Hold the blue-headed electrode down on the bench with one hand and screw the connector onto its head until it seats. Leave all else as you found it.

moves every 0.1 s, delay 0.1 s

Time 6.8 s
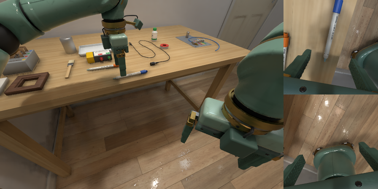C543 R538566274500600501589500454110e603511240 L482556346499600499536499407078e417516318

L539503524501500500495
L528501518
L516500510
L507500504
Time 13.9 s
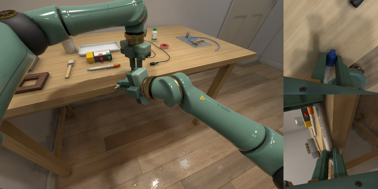C543 R478563334424534555529594482011e575561259 L494566354500600500581500442028e430517321

hold
L500497500500500500503
L500492500
R500500499 L502486502500502500505
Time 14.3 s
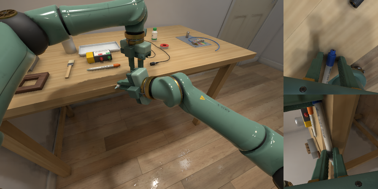C543 R478563334424534555529594482011e575561259 L494565354500600500581500442031e430517321

L507482506501505501500
R500500499 L516483515502511501504
R500500499 L526488526503518502500
L532493533503522503503
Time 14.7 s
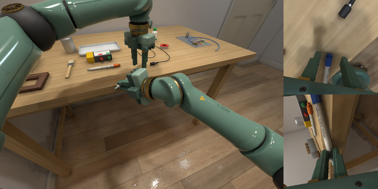C543 R478563334424534555529594482011e575561259 L499559359499600501574502433040e436515321

L534497535504523503500
L530498529504521502500
L521499521503515502500
L512500512503509501500
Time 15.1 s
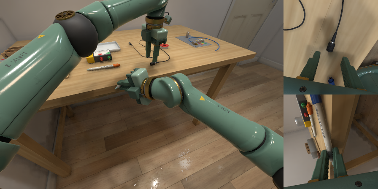C543 R478563334424534555529594482011e575561259 L512557372497600505550506413043e462517319

hold
R499500499
hold
hold
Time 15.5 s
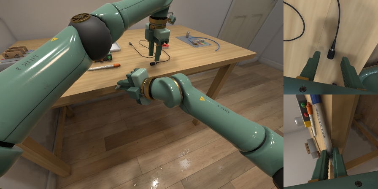C543 R478563334424534556529594482011e575561259 L514558374496600507545508411043e471518316

L500503500500500500495
R500500500 L501508500500501500489
L501512500
L501514500500501500500
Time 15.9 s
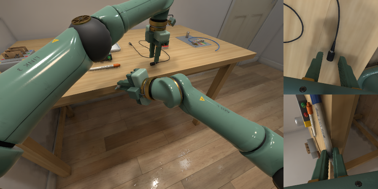C543 R478563334424534555529594483011e575561259 L514560375496600507544508411032e470519316

L500513500500501500500
L500511500500501500497
L499507500
L499505500
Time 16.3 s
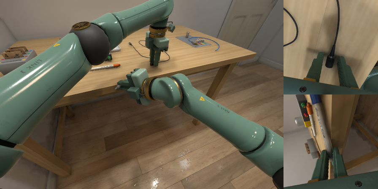C543 R478563334424534556529594483011e575561259 L515566375496600507543508410029e469522318

R499500499
hold
hold
L500499499500500500494
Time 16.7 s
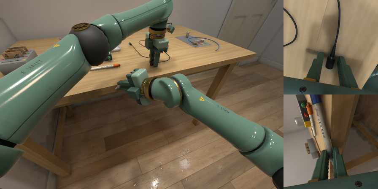C543 R478564334424534556529594483011e575562259 L514566375496600507543508410029e468523318

L500498498500500500471
hold
R500500499
hold
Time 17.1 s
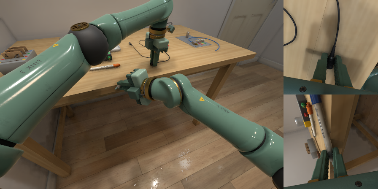C543 R478563334424534556529594483011e575562259 L514566375496600507543508410015e467523318

hold
L499497499500499500500
L497496498500497500500
L494496495499492499500
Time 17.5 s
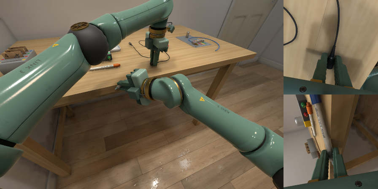C543 R478564334424534555529594483011e575562259 L514565374496600507544508411015e467522318

L490496493498487499500
L487497491498484498500
L486499490497483498500
L486500489497482498500
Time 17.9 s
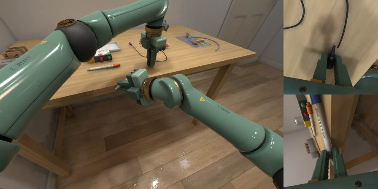C543 R478564334424534555529594483011e575562259 L510564372497600505561506421015e460521320

L487499489497482498500
L487499489497484498500
L487500489498488498500
L489502489499493499500
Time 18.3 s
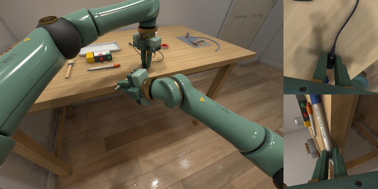C543 R478564334424534556529594483011e575562259 L504565367499600501579501438015e450520322

L491503489499497500500e483496500
L494502491499499500500
L496501494
hold
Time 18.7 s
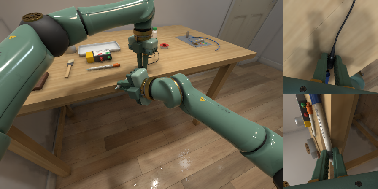C543 R478563333424534556529594483011e575561259 L501565363500600500582500442015e442519322

hold
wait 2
L500500499
L500502499
L499502500
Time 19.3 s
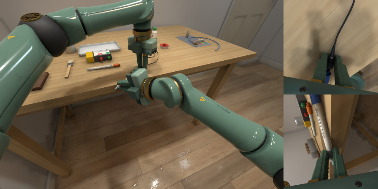C543 R478563333424534556529594483011e575561259 L500566363500600500581500442015e441519322

R500499499500500500500 L500499500
hold
R500499500
L499499499
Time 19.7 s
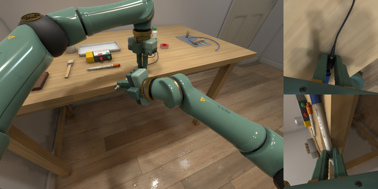C543 R478563333424534555529594483011e575561259 L501566363500600499581500442015e441519322

hold
hold
hold
hold
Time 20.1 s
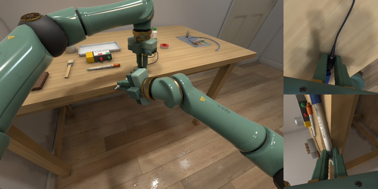C543 R478563333424534555529594483011e575561259 L500566363500600500581500442015e441519322

hold
hold
hold
L499499499501500499500
L499498498502500498500
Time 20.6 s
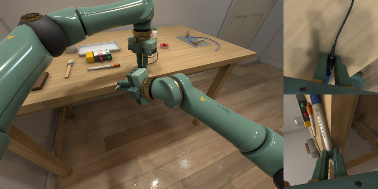C543 R478563333424534555529594483011e575561259 L500566363500600500581500442015e441519322

L499498497502500499500
L498498497
L498499497
L498499497
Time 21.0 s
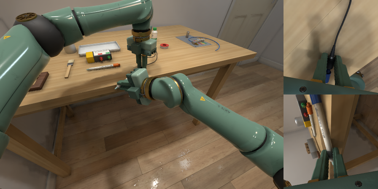C543 R478563333424534555529594483011e575561259 L500565362501600502581500442015e438519322

L498499497
L498499497
L498500496
L498499496
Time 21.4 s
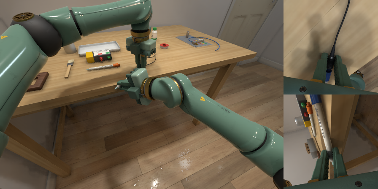C543 R478563333424534555529594483011e575561259 L499565361501600502581500442015e437519322

L498499497
hold
L499499498
hold
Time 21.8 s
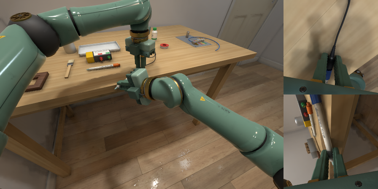C543 R478563333424534555529594483011e575561259 L499566360501600502581500442015e436518322

hold
L500499499499500499500
R500500500 L500499499496500494500
L500499499492501489500
R500500500 L499499499490501487500
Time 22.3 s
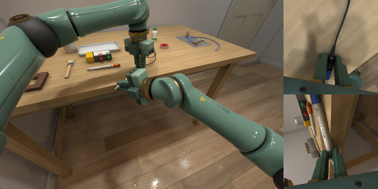C543 R478563333424534555529594483011e575561259 L499566360507600498581493442015e435519322

L499499499492500489510
L500498500500500500505
L499498501509499512503
L501498500516499523500
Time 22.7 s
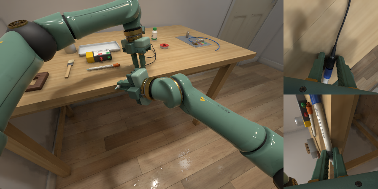C543 R478563333424534556529594483011e575561259 L499565360514599492580484442020e432522322

L500496500521499529500
R500500499 L500497500522499530500
L500498500518499525493
L500499499504500506500
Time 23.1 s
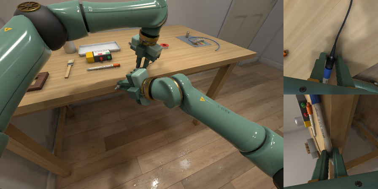C543 R478563333424533556529594483011e575562259 L499565360475595521578532446020e443514321

L499500499488501484492
L498501500476501467500
L499500500472501459500
L499499500474501462500
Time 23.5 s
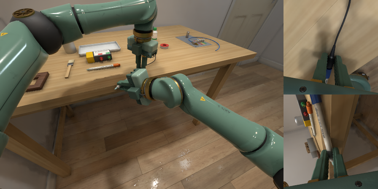C543 R478563333424533555529594483011e575562259 L499565360502600501581499442015e439517322

R500500500 L499499501481501471510
L500498501496501493500
L499500501512500516500
L500501499523499533500
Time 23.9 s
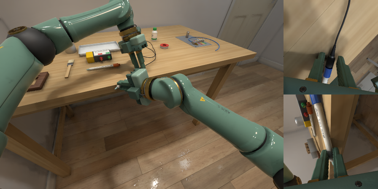C543 R478563333424534556529594483011e575562259 L499564360527595484577469444025e430525322

L500499499529498540500
L500498500527499538500
L500498500520499528489
L500499500505500506500
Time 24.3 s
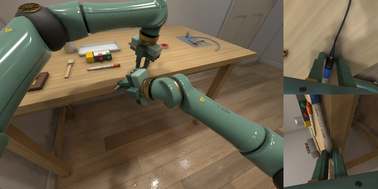C543 R478563333424533556529594483011e575562259 L499564360475595520577532445023e443515321

L499501500489501484493
L498501500476501467500
L499501500471501459500
L499500500474501462500
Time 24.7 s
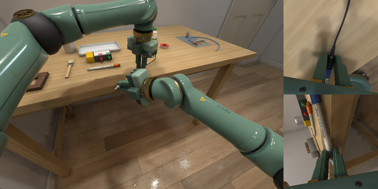C543 R478563333424533555529594483011e575562259 L499565360502600501581499442015e439517322

L499499501481501471510
L500499500496501493500
L500500500512500516500
L500500500523499533500
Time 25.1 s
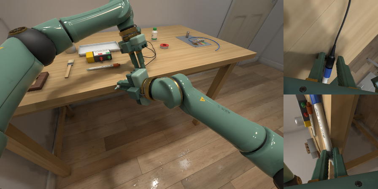C543 R478563333424534556529594483011e575562259 L499564360526595484577469444025e430526322

L500498500529498540500e539465495
L500498500527499538500
L500498500520499528489
L500499500505500506500
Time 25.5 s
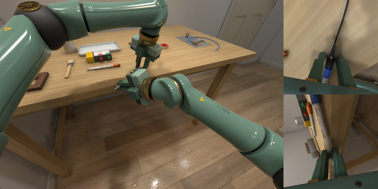C543 R478563333424533555529594483011e575562259 L499565361475595520577532445025e443514321

L499501499489501483492
L498502499476501467500
L499501499471501460500
L500500500473501462500
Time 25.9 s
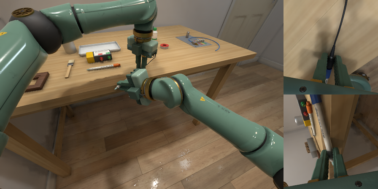C543 R478563333423533555529594483011e575562259 L499565360501600501581500442015e439517322

L499500501479501469500
L499499501489501482500
L499499501497500493500
hold
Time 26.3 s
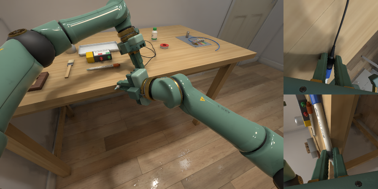C543 R478563333424534555529594483011e575562259 L499564360536590477573457447015e428527322

L500500500
L500500500501500501510
L499500499508500511500
L498501500516499523500
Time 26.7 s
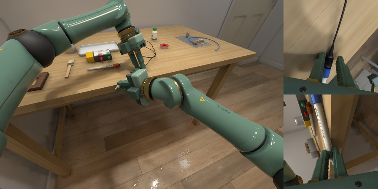C543 R478563333424534555529594483011e575562259 L499564360535591478574459446024e428527322

L499501499524499534500
L500499499528499540500
L501498499527499538500
L500498500520499528489
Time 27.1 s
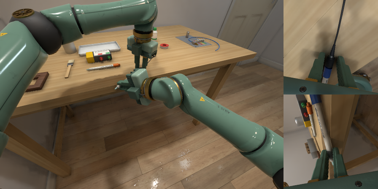C543 R478563333424533556529594483011e575562259 L498565360486598513580519443025e438517322

L500499500504500506500
L499502500488501484484
L499502500477501467500
L499502500471501459500
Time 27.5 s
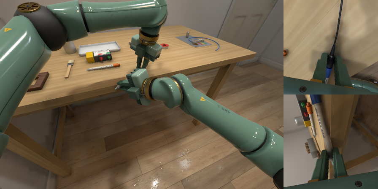C543 R478563333424533555529594483011e575562259 L499564360486598512580518443015e443514321

L499501500473501461500
L499500500481501471510
L500500500497500494500
L500500500512500516500
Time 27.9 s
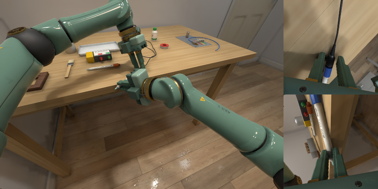C543 R478563333424534555529594483011e576562259 L499564360532593480575462446024e429526322

L501501500523499533500
L500499500528498540500
L501497499527499537500
L500497500520499528489
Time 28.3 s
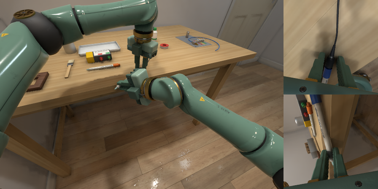C543 R478563333424533555529594483011e575562259 L498565360486598513580519443025e439517322

L500499500504500506500
L500502500488501483487
L498502500477501467500
R499500500 L499502500472501460500
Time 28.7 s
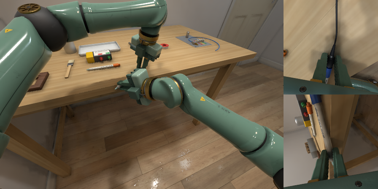C543 R478563333424533555529594483011e575562259 L499564360487598512580518443015e443515321

L499501500473501462500
L499500500480501471510
L499500500497500493500
L500499500512500516505
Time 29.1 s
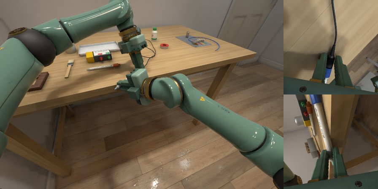C543 R478563333424534555529594483011e575561259 L499564360532592479575462446023e429526322

L500501500523499533500e527471498
R501500499 L501499500528499540500
L500498500527499537500
L500497500521499528492
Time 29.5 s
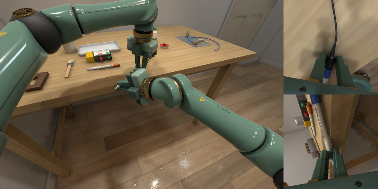C543 R478563333424533555529594483011e575561259 L499565360486598513580519443022e439517321

R499500500 L500499499505500506500
L500500499488501484492
L499501500476501467500
L499500499471501459500
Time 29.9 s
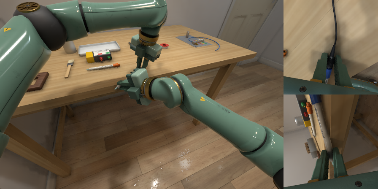C543 R478563333424534555529594483011e575561259 L499565360486598512580518443015e443514321

L499499500474501461500
L499498501481501471510
L500498500496500493500
L499500500511500516500
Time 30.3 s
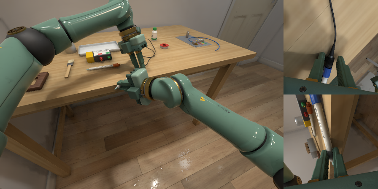C543 R478563333424534555529594483011e575561259 L499564360532592480575462446024e429525322

L500501500523499533500
R501500499 L500499500529499540500
L501498499527499537500
R500500500 L500498500520499528489
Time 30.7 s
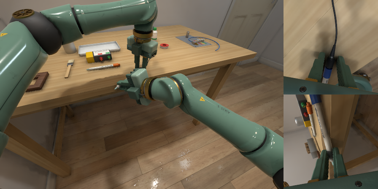C543 R478563333424533555529594483011e575561259 L498565360486598513580519443025e438517322

L500499500505500506500
L500501500489501484493
L499502500476501467500
L499501499471501459500
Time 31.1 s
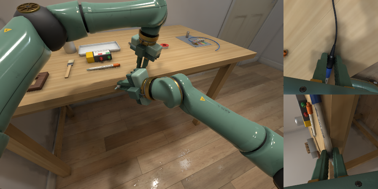C543 R478563333424533555529594483011e575561259 L499564360487598513580518443015e443514321

L499500500473501462500
L499500501479501470500
L500499501489501482500
hold
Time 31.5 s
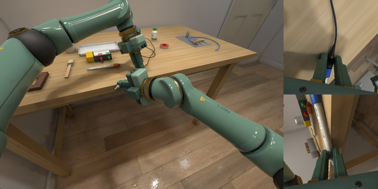C543 R478563333424533555529594483011e575561259 L499564360535591477574459447015e429526322

hold
L499500500508500511510
L499500500516499523506
R501500499 L499501500524499534500
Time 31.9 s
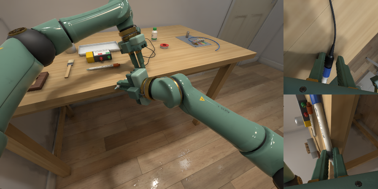C543 R478563333424533555529594483011e575561259 L498564360526595484577469444025e429526322

L501499499529499540500
L501498499527499538500
L500497500520499528493
L499499500505500505500
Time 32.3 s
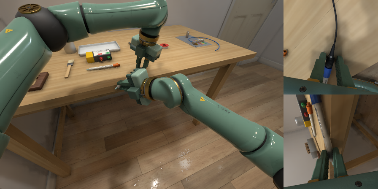C543 R478563333424533556529594483011e575561259 L498565360475595520577532445016e443515321

L500500500489501483492
L499501500476501467500
R499500500 L500500499471502460500
L499499500474502462500
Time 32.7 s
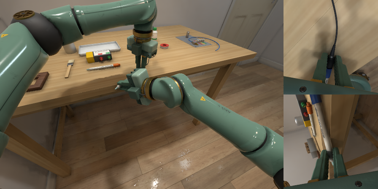C543 R478563333424534555529594483011e575561259 L499565360502600501581499442015e438518322

L499499501481501471510
L500498500496500493500
L500498500511499516505e510484498
R501500499 L500501500523499532500
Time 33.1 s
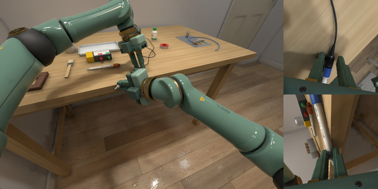C543 R478563333424534555529594483011e575561259 L498564360526595484577469444025e429526322

L500499499529499540500
L501498499527499538500
L501498500520499528493
L499499500504500505500
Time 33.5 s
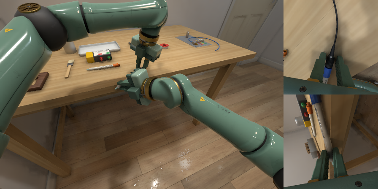C543 R478563333424533556529594483011e575562259 L498565360475595521577533446016e443514321

R499500500 L499500500488501483492
L499501500477501467500
L500501499471501460500
L500500500473502462500
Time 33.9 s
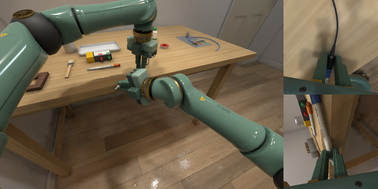C543 R478563333424534555529594483011e575561259 L499565360501600502581500442015e438517322

R500500500 L499499500481501471510
L499499500497500493500
L499499500512499515504
L500501500523499533500
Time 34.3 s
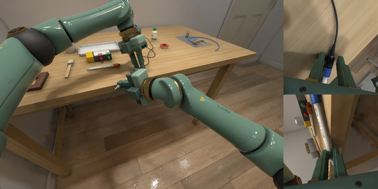C543 R478563333424534555529594483011e575561259 L499565360526595484577469444024e429526322

R500500499 L501499499528499540500
L501497500527499537500
L500497500520499528493
L499499500504500506500
